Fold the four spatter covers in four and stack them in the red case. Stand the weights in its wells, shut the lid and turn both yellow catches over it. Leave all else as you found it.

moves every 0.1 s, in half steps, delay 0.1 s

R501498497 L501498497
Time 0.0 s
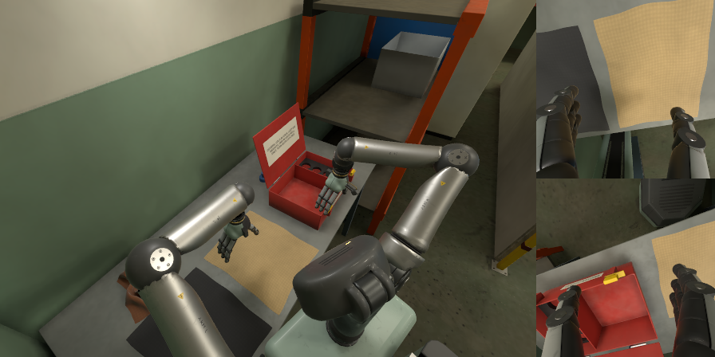C543 R564694425499600500423499436126t500425645i523574647m500574647r477574647e622606378 L470700377500600500576500565126t500576645i523426647m500426647r477426647e442612308

R498492496 L499494498
R498480496e497484503 L498482496e501486502
R499466498e497466503 L498466496e499468503
R501454497e496456502 L500454496e501456502
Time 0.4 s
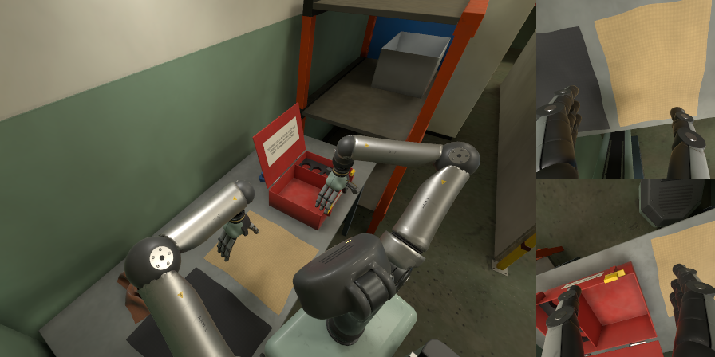C543 R564690425499600500423499436126t500425645i523574647m500574647r477574647e622602378 L470696377500600500576500565126t500576645i523426647m500426647r477426647e442608308

R500446496e495454498 L500446496e504454500
R500450496e496456500 L501450497e504458500
R501458497e497460503 L501458497e502462504
R499460498e497460503 L498462496e502462504
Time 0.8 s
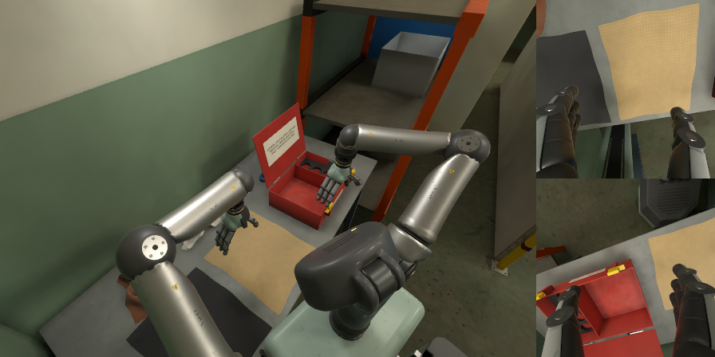C543 R565680425499600500423499436126t500425645i523574647m500574647r477574647e622592377 L470686377500600500576500565126t500576645i523426647m500426647r477426647e442598308

R499458498e495460504 L499460498e501460502
R498456496e497460503 L500458496e501460502
R500458496e497460503 L500460496e502462504
R500468496e499462507 L500468496e498466505
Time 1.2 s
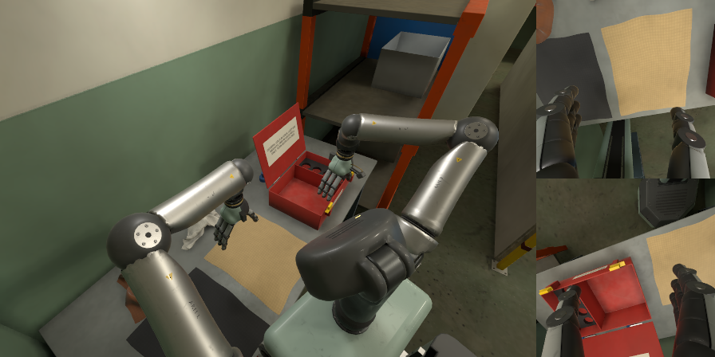C543 R564671425499600500423499436126t500425645i523574647m500574647r477574647e622583377 L470677377500600500576500565126t500576645i523426647m500426647r477426647e442589308

R500484496e499478507 L501484497e499482507
L499496498
hold
hold
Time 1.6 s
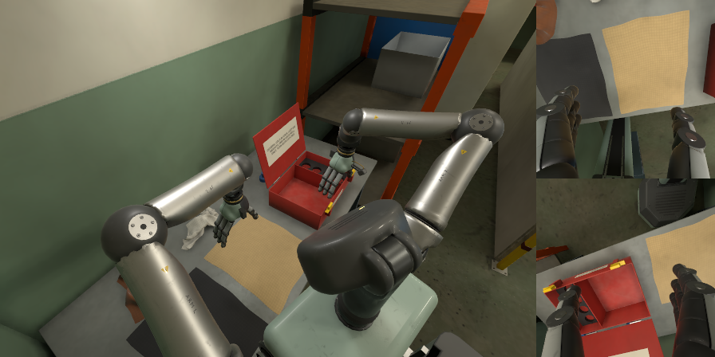C543 R564669425499600500423499436126t500425645i523574647m500574647r477574647e622581378 L470676377500600500576500565126t500576645i523426647m500426647r477426647e442587308

hold
hold
B500496503
B500487508
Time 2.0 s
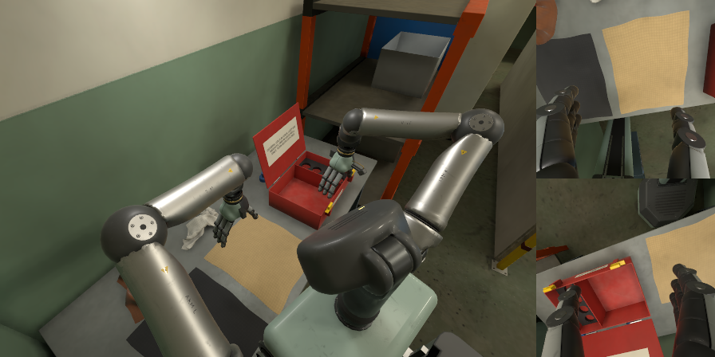C543 R564669425499600500423499436126t500425645i523574647m500574647r477574647e623581378 L470675377500600500576500565126t500576645i523426647m500426647r477426647e442587308

B500476514
B500465520
B500456526
B501449530
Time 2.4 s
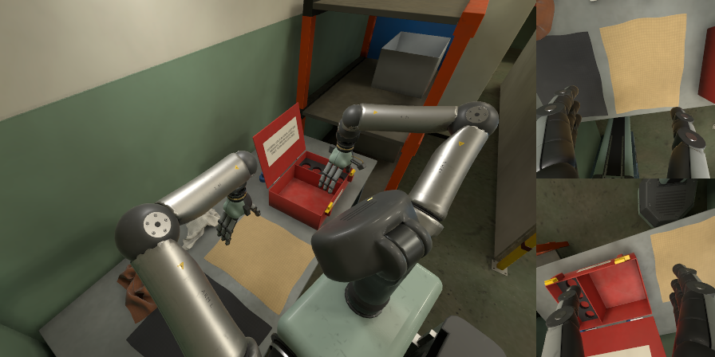C543 R566669435500600500427500431126t500425645i523574647m500574647r477574647e627581392 L474675381500600500572500570126t500576645i523426647m500426647r477426647e452587312

B501446533
B501444534
B501443535
B501444534
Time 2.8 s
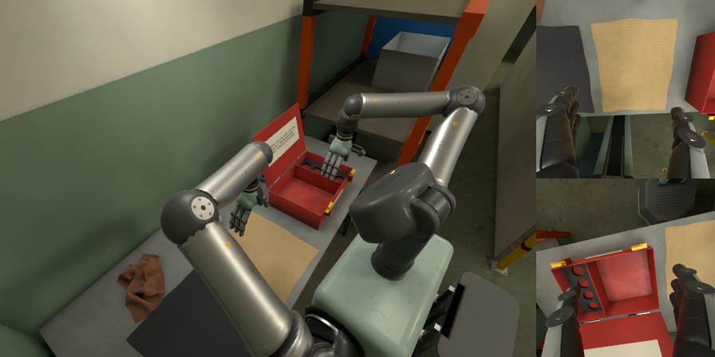C543 R568669454499600500435499424126t500425645i523574647m500574647r477574647e633581417 L483675391500600500564500577126t500576645i523426647m500426647r477426647e467587318

B501448531
B501454527
B500462523
B500471518
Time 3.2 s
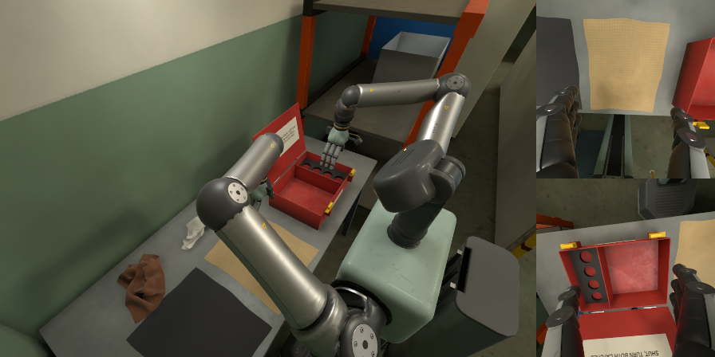C543 R569669470499600499441499419126t500425645i523574647m500574647r477574647e636581437 L489675399500600500557500582126t500576645i523426647m500426647r477426647e479587325

B500482511
hold
hold
hold
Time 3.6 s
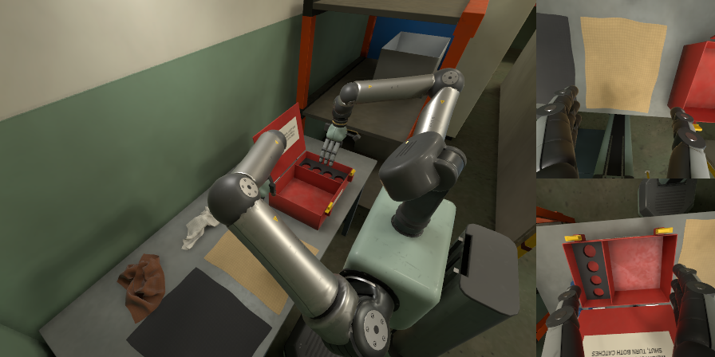C543 R569669473499600499443499418126t500425645i523574647m500574647r477574647e637581442 L490675401500600500556500583126t500576645i523426647m500426647r477426647e481587326

hold
hold
hold
hold
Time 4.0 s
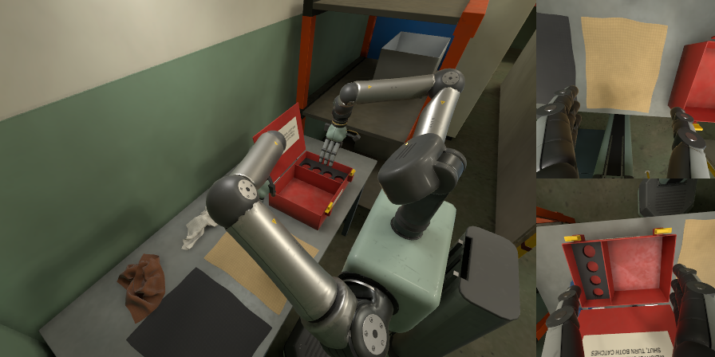C543 R569669473499600499443499418126t500425645i523574647m500574647r477574647e637581442 L490675401500600500556500583126t500576645i523426647m500426647r477426647e482587327

hold
hold
L499502492500494500500t500496500i500504500m500504500r500504500
L495508489500486500500t500493500i500507500m500507500r500507500e500498496
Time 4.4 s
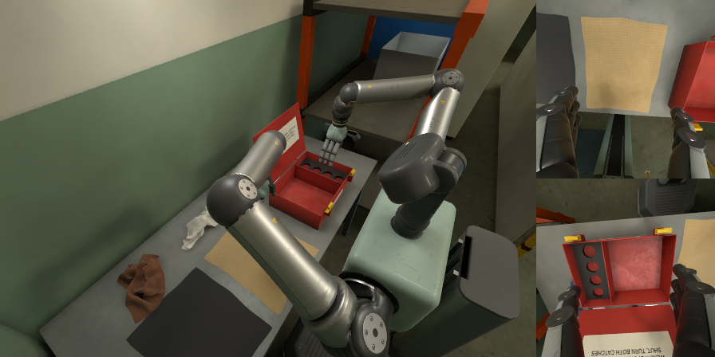C543 R568669472499600500443499418126t500425645i523574647m500574647r477574647e637581442 L490676400500600500554500584126t500575645i523427647m500427647r477427647e481587327

L491512484500480500500t500490500i500510500m500510500r500510500e498494490
L489514479500476500500t500489500i500510500m500510500r500510500e490500487
L485516476500472500500t500490500i500511500m500511500r500511500
L485518474500468500500t500492500i500511500m500511500r500511500
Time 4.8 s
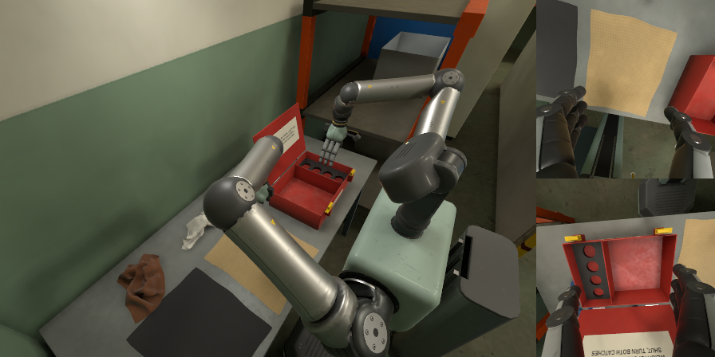C543 R569669472499600500443499418126t500425645i523574647m500574647r477574647e637581442 L487679397500600500539500592106t500563645i523439647m500439647r477439647e479587324

L485518474502468499500t500494500i500511500m500511500r500511500
L485520474503468501500t500495500i500511500m500511500r500511500
L487520475501468502500t500494500i500511500m500511500r500511500
L487518475500468500500t500493499i500511500m500511500r500511500
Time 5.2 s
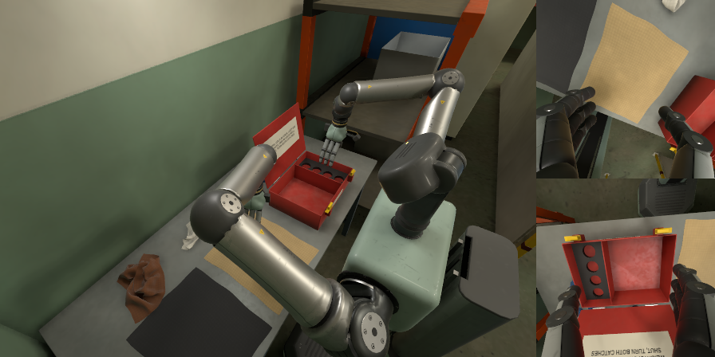C543 R568669472499600500443499418126t500425645i523574647m500574647r477574647e637581442 L484684391500600500515500599087t500557646i523452647m500452647r477452647e474591319

L485518474500468500500t500491499i500510500m500510500r500510500
R501498497 L485520474500468500500t500490500i500505500m500505500r500505500
L485520474500468500500t500490500i500504500m500504500r500504500
L485518474500468500500t500490500
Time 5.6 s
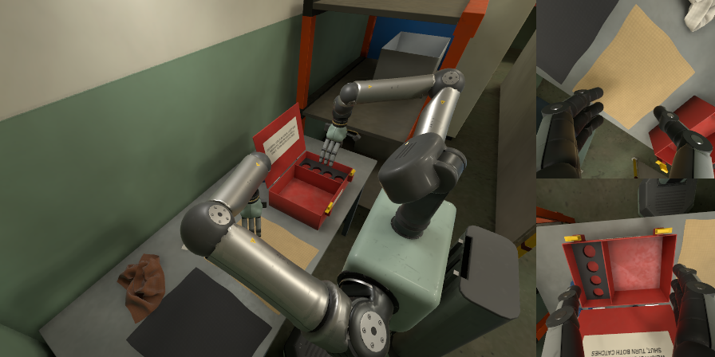C543 R569669472499600500443499418126t500425645i523574647m500574647r477574647e637581442 L480688387500600500490500599070t500548645i523460647m500460647r477460647e469595315

L485518474500468500500t500499500i500503500m500503500r500503500
L485518476500468500500t500490499i500507499m500507499r500507499
L485518476500468500500t500499500i500500499m500500499r500500499
L485520474500468500500t500498500i500499500m500499500r500499500
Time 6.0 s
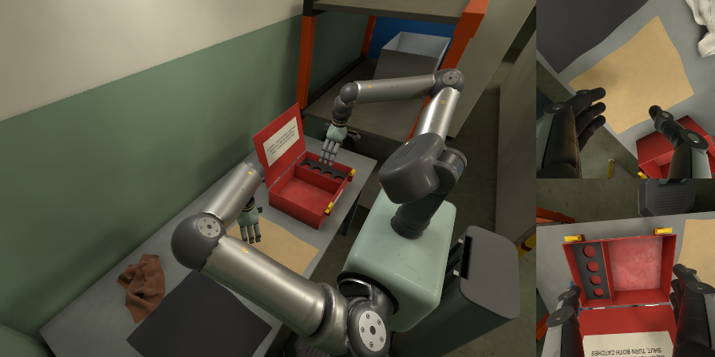C543 R569669472499600500443499418126t500425645i523574647m500574647r477574647e637581442 L477692382500600500469500595059t500542645i523465646m500465646r477465646e467598312

L485520474500466500500t500499500
L485518474500468500500t500499500e490512482
L485518474500468500500
L485518474500468500500
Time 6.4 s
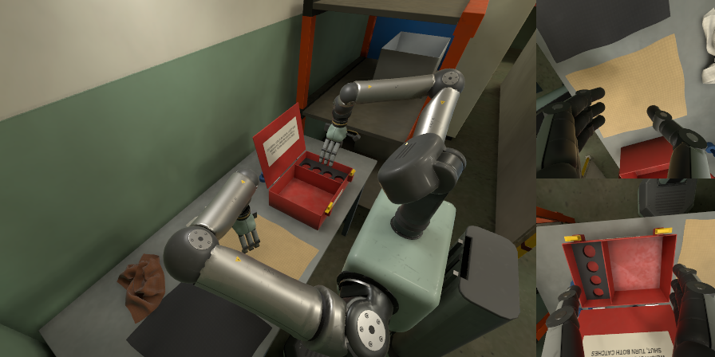C543 R569669472499600500443499418126t500425645i523574647m500574647r477574647e637581442 L473697376500600500444500583060t500540645i523462647m500462647r477462647e463602306

L485520476500468500500
L485520476501468502500
L485518476500470500500
L489516479500474500500
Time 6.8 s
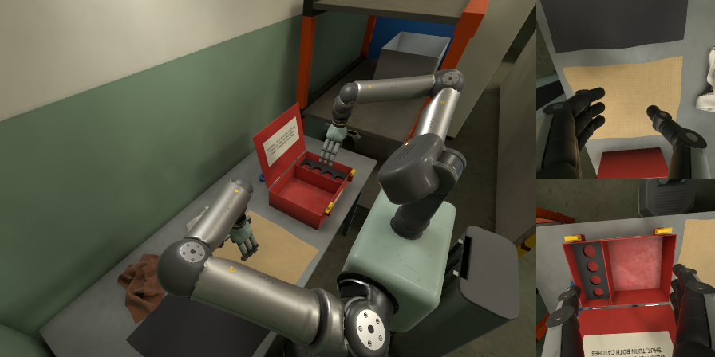C543 R568669472499600500443499418126t500425645i523574647m500574647r477574647e637581442 L470702372500600500426500567060t500540645i523462647m500462647r477462647e460606302

L490512482500478500500
L494508485500484500500
L496504491
hold
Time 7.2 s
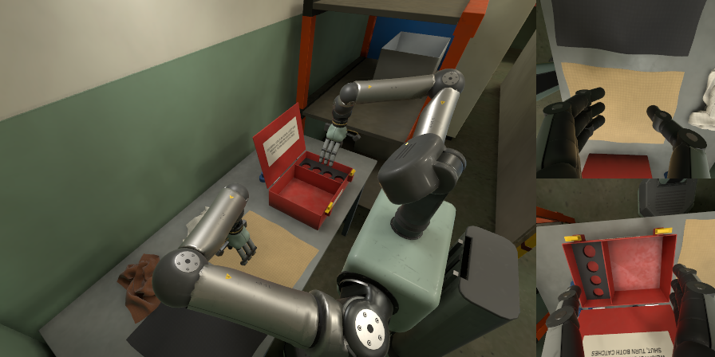C543 R569669472499600500443499418126t500425645i523574647m500574647r477574647e637581442 L468704369500600500418500557060t500540645i523462647m500462647r477462647e459608300

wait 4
L500498496
hold
hold
L501498497
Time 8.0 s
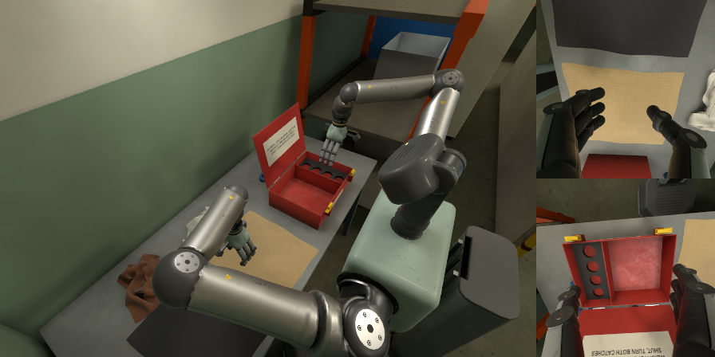C543 R569669472499600500443499418126t500425645i523574647m500574647r477574647e637581442 L468704369500600500418500557060t500540645i523462647m500462647r477462647e459608300

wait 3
R504500498499500503500
R506502499497502503500
R510504502498502505500
R512508503497502508500
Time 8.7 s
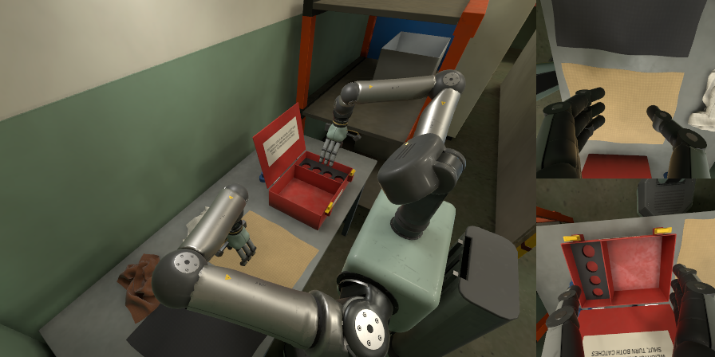C543 R569669473498600498442497418126t500425645i523574647m500574647r477574647e640583442 L468704369500600500418500557060t500540645i523462647m500462647r477462647e459608300

R512510503495504509500
R512514503493504509500
R512518502492502512500
R511522500491502515500
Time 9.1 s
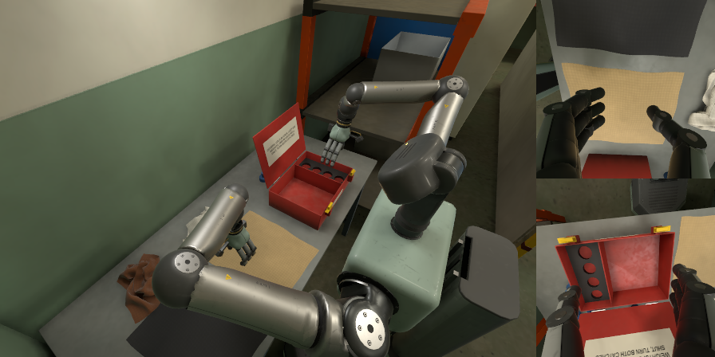C543 R572672474490599494441489420126t500425645i523574647m500574647r477574647e647590444 L468704369500600500418500557060t500540645i523462647m500462647r477462647e459608300

R508526499491502515500
R505530496489500515500
R496534491487498516500e528562521
R487540486486496519500e525574524
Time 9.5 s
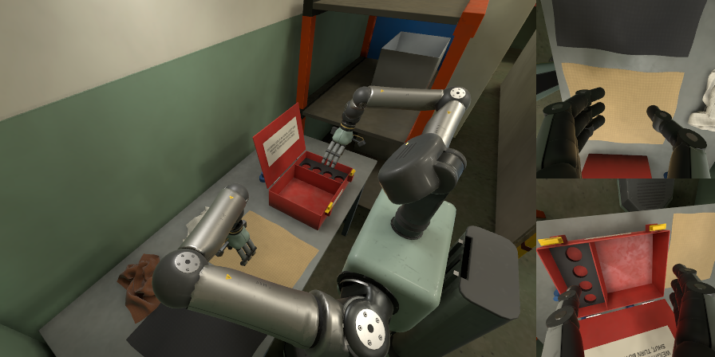C543 R573679474478597486442476422126t500425645i523574647m500574647r477574647e654602447 L468704369500600500418500557060t500540645i523462647m500462647r477462647e459608300

R481542480486494519500e519576524
R472542475486490519500e512582528
R461544469487488521500e504586529
R449544461487484521500e492586532
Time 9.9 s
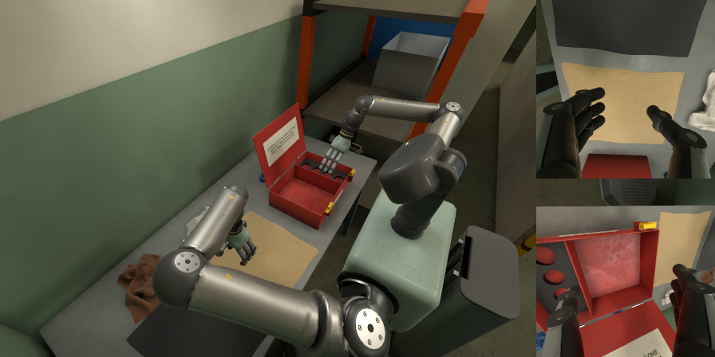C543 R567689470466590474452459422126t500425645i523574647m500574647r477574647e658619452 L468704369500600500418500557060t500540645i523462647m500462647r477462647e459608300

R439540454487480521500e475586534
R429538445487478521500e466584536
R422532440491476519500
R419526432493472518500
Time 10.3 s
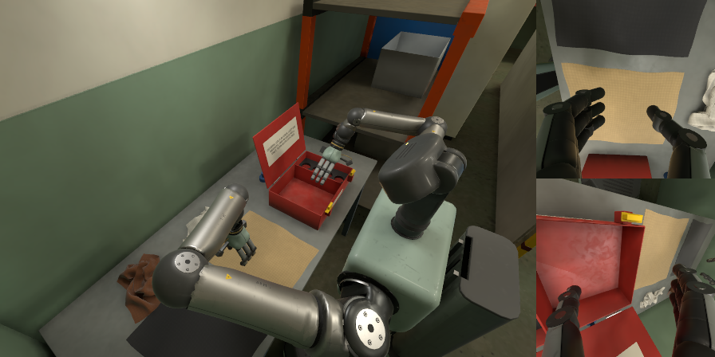C543 R552698460457581460471446421126t500425645i523574647m500574647r477574647e651636460 L468704369500600500418500557060t500540645i523462647m500462647r477462647e459608300

R419520426494468516500e431560536
R417512422498466516500e418550537
R411506414501460517500e403536537
R419504413504460514500e399520532
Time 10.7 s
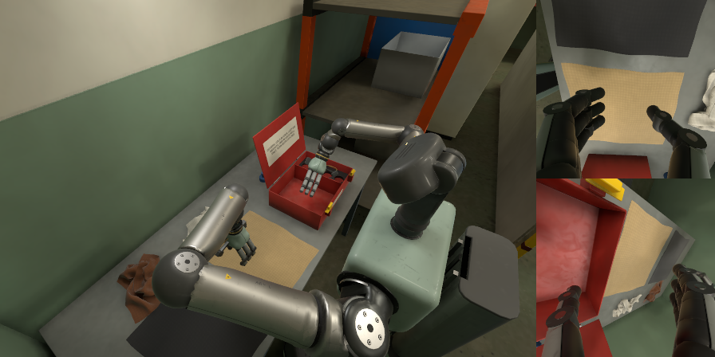C543 R534702443460574447499441419126t500425645i523574647m500574647r477574647e634647467 L468704369500600500418500557060t500540645i523462647m500462647r477462647e459608300

R429500419507462512500e400506525
R438498420511462511500e399496519
R446498423515462509500e399486513
R455498430518462507500e399474508
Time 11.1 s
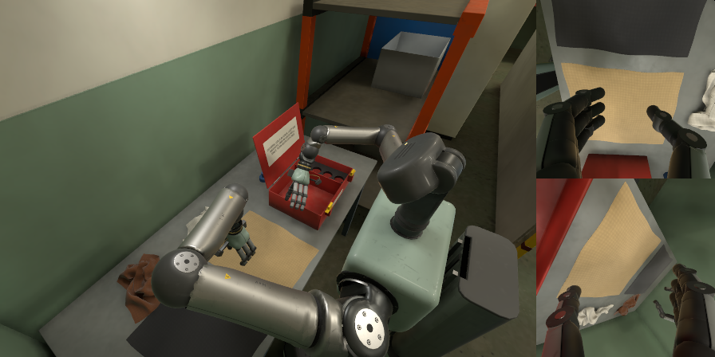C543 R519703426470575441527447419126t500425645i523574647m500574647r477574647e612646472 L468704369500600500418500557060t500540645i523462647m500462647r477462647e459608300

R463500440519462505500e402460500
R470500450523464503500e405450492
R475500461525466502500e410444488
R480502469527468502500e420438486
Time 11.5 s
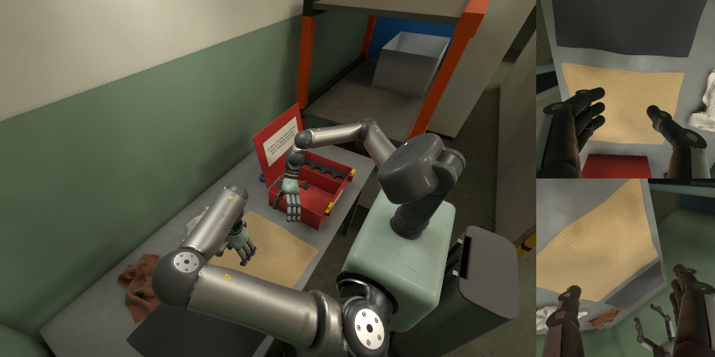C543 R511703414484583447551461423126t500425645i523574647m500574647r477574647e592636471 L468704369500600500418500557060t500540645i523462647m500462647r477462647e459608300

R485504480529470501500e426436479
R488502492529474501500e437432475
R492500501529476501500e447434473
R495498509528478499500e449436467
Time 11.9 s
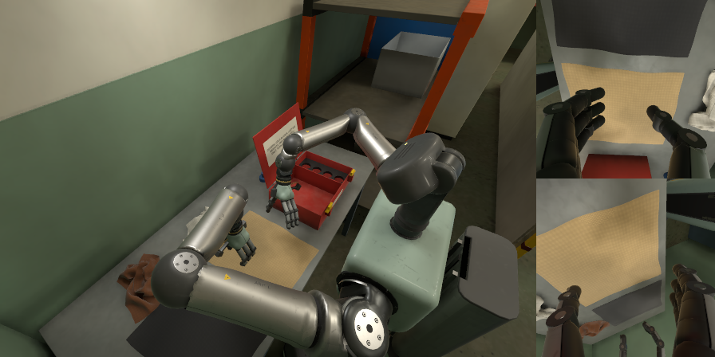C543 R507704412493593463568477430126t500425645i523574647m500574647r477574647e579621466 L468704369500600500418500557060t500540645i523462647m500462647r477462647e459608300

R495498515528482499500e455442467
R495496519526484500500e461444464
R496494521523486499500e468448466
R497492523522488500500e473456468
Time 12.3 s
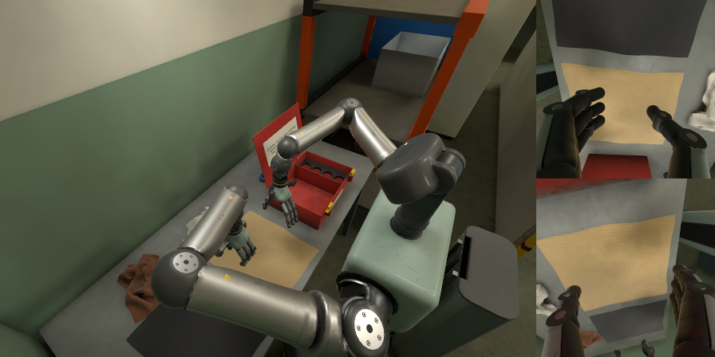C543 R506704416498598482577490437126t500425645i523574647m500574647r477574647e571609459 L468704369500600500418500557060t500540645i523462647m500462647r477462647e459608300

R499490522519490498500e477462471
R500490520517492499500e480468474
R501492517515494500500e484474478
R501494513511496500500e488482483
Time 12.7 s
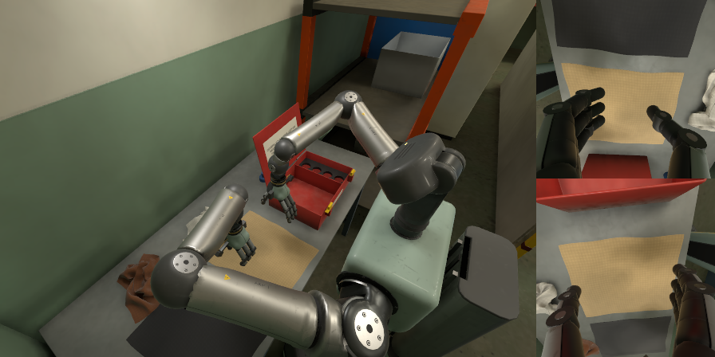C543 R505703421500600494581497441126t500425645i523574647m500574647r477574647e568602455 L468704369500600500418500557060t500540645i523462647m500462647r477462647e459608300

R501494508506498499500
R500496504
R501498502502500499500
hold
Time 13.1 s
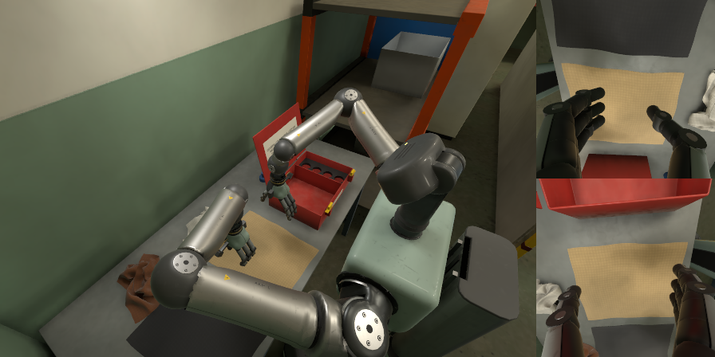C543 R505702423500600499582500443126t500425645i523574647m500574647r477574647e567600452 L468704369500600500418500557060t500540645i523462647m500462647r477462647e459608300

hold
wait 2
R504498498
R506498498
hold
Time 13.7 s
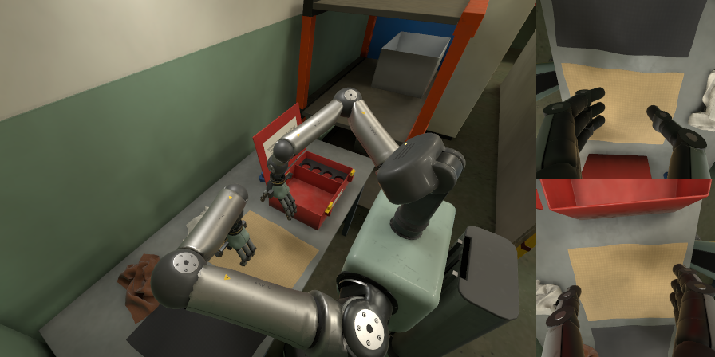C543 R505702423500600500582500443126t500425645i523574647m500574647r477574647e567599452 L468704369500600500418500557060t500540645i523462647m500462647r477462647e459608300

hold
R502508499t500501500i500499500m500499500r500499500 L504508498
R502520499t500504500i500496500m500496500r500496500 L506518498
R504532498t500508500i500492500m500492500r500492500 L506530498500498500500
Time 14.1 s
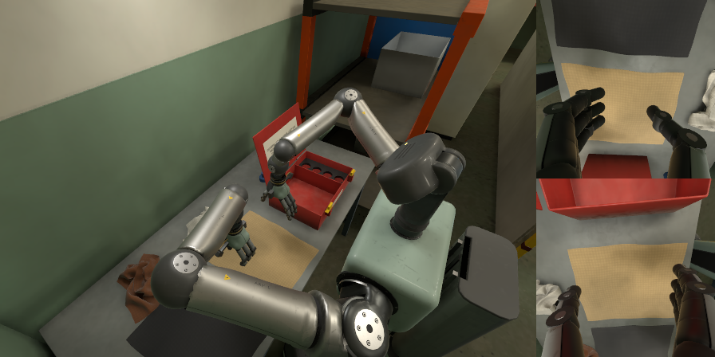C543 R506703423500600500582500443126t500425645i523573647m500573647r477573647e567601453 L468705369500600500418500557060t500540645i523462647m500462647r477462647e459609300

R504540498t500510500i500490500m500490500r500490500 L504536498
R504546500t500510500i500489500m500489500r500489500 L506542498
R504548500t500509500i500489500m500489500r500489500 L506544499e494522511
R506550499501498502500t500507499i500489499m500489499r500489499 L508548499e495522513
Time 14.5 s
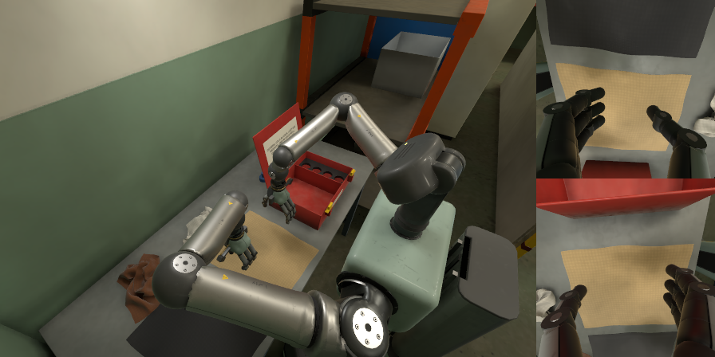C543 R506712423501600500582499443107t500436646i523561647m500561647r477561647e564607454 L469714368500600500418500557060t500540645i523462647m500462647r477462647e457614302

R506550499t500506500i500489500m500489500r500489500 L507546497
R506550499t500506500i500489500m500489500r500489500 L507546497
R504552500t500507500i500489500m500489500r500489500e486530502 L506546498
R504552500t500508500i500488500m500488500r500488500e485528500 L506548498
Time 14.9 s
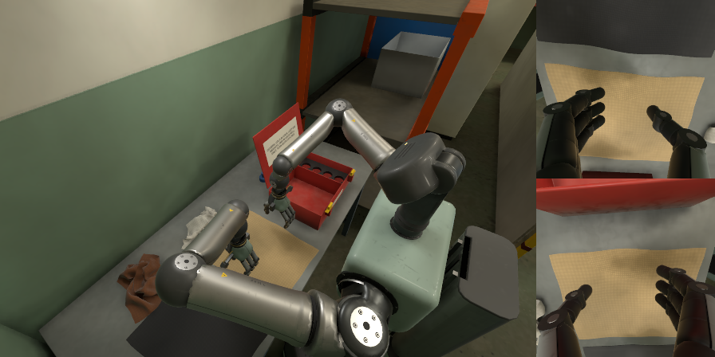C543 R507724423500600500582500443088t500442646i523548647m500548647r477548647e561613455 L470725368500600500418500557060t500540645i523462647m500462647r477462647e456620305

R504550498t500509500i500495500m500495500r500495500e486532502 L506548498
R504550498t500510499i500495500m500495500r500495500e486534504 L504548498
R502548499498500501500t500510499 L504548500
R502546499t500510500e492544506 L502546499
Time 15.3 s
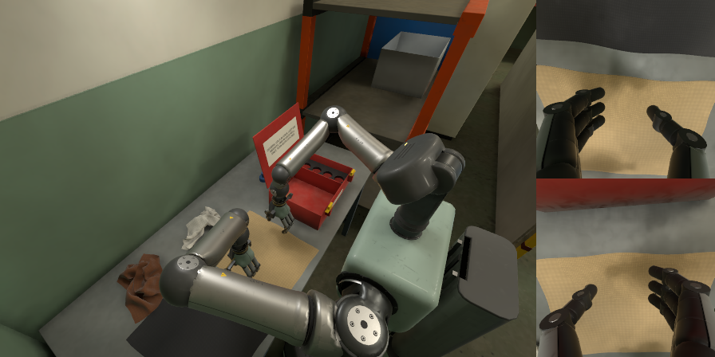C543 R507736424500600500583500444071t500452645i523540647m500540647r477540647e558620455 L471736368500600500418500557060t500540645i523462647m500462647r477462647e455626307

R502544499t500505500i500496500m500496500r500496500e494550507 L502544499503500501500
R502534499t500501500i500499500m500499500r500499500e495540504 L502534499
R501522497t500502500 L502522499
R501510497t500507499i500497499m500497499r500497499 L502512499500500500500
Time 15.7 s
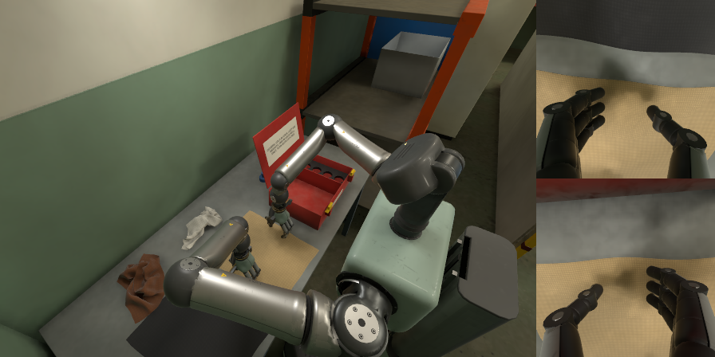C543 R507744424500600500582500443062t500458645i523537647m500537647r477537647e557628456 L471744368500600500418500557060t500540645i523462647m500462647r477462647e455632308

R502502499t500503500i500501500m500501500r500501500
Ri500501500m500501500r500501500
hold
hold
R501502497 L501500497
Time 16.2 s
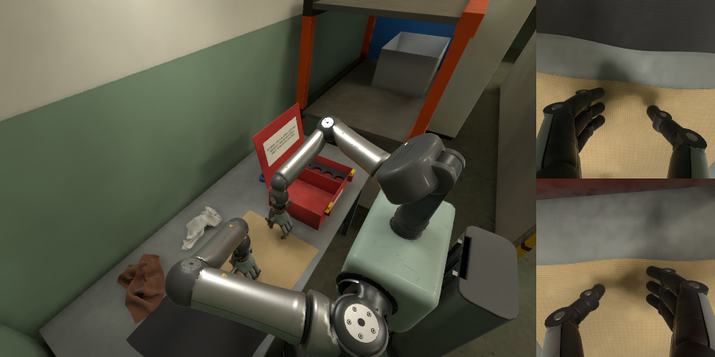C543 R507745424500600500582500443059t500461645i523538647m500538647r477538647e557628456 L471746368500600500418500557060t500540645i523462647m500462647r477462647e455632309

R501504497 L501502497
R502504499 L502504499
R502504499 L502504499
R502504499 L502504499
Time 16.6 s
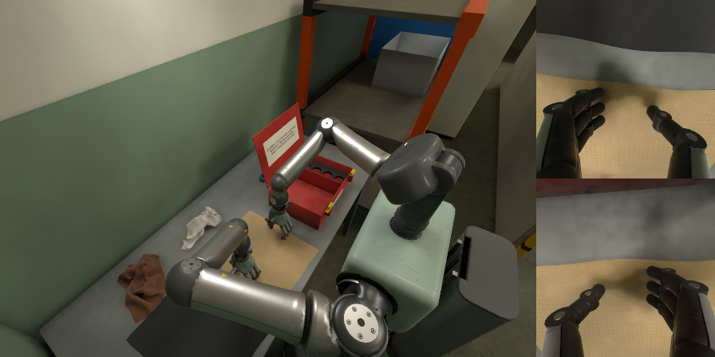C543 R507747424500600500582500443059t500461645i523538647m500538647r477538647e557629456 L471747368500600500418500557060t500540645i523462647m500462647r477462647e455633309

R502504499 L502504499
R502502499 L502504499
R502504499 L502504499
R499504498 L501504497
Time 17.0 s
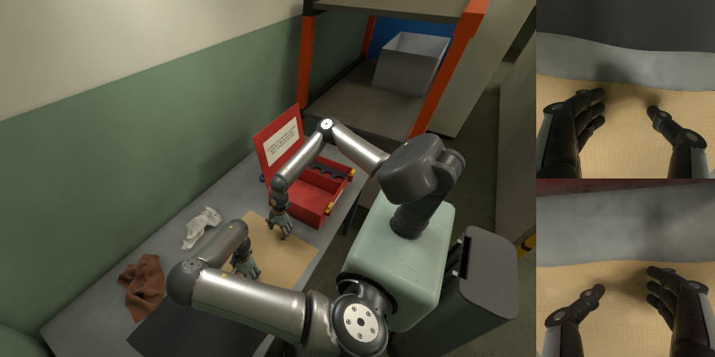C543 R507748424500600500583500444059t500461645i523538647m500538647r477538647e557630456 L471748368500600500418500557060t500540645i523462647m500462647r477462647e455633309

R499504498 L501504497
R502504499 L502504499
L502506499
R502504499
